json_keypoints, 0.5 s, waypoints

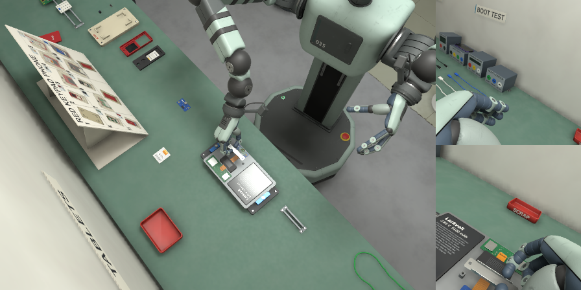R 540 -62 892, 12 42 -90, 98 -18 4, 3, tips 15 28 90, 17 49 92, 5 39 52, -9 36 46. L 417 194 1158, 59 -64 -48, -69 -72 11, 81, tips 13 10 103, 18 -89 104, 3 -89 105, -11 -90 102. Base. Camera 884 181 1911, -30 -26 -92, -62 79 -2
{"right": {"points": [525.8, -112.1, 999.7, 528.5, -59.6, 891.2, 551.1, -63.8, 892.2], "thumb": [14.9, 28.0, 90.4], "index": [17.3, 48.8, 92.1], "middle": [5.3, 38.5, 52.0], "ring": [-8.7, 36.2, 46.2]}, "left": {"points": [345.9, 271.1, 1216.2, 382.4, 157.7, 1163.9, 451.6, 229.8, 1152.7], "thumb": [12.6, 10.3, 103.3], "index": [17.7, -89.0, 104.3], "middle": [3.4, -89.5, 105.3], "ring": [-10.6, -90.1, 102.1]}, "base": [0.0, 0.0, 0.000]}

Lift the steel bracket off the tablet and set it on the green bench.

{"right": {"points": [536.2, -228.6, 998.4, 542.6, -175.4, 890.6, 562.2, -179.2, 891.7], "thumb": [17.3, 36.5, 86.0], "index": [17.4, 39.4, 86.5], "middle": [5.3, 38.5, 51.9], "ring": [-8.7, 36.3, 46.1]}, "left": {"points": [345.5, 269.9, 1216.6, 382.0, 156.5, 1164.3, 451.3, 228.7, 1153.1]}, "base": [-0.2, -0.1, 0.000]}
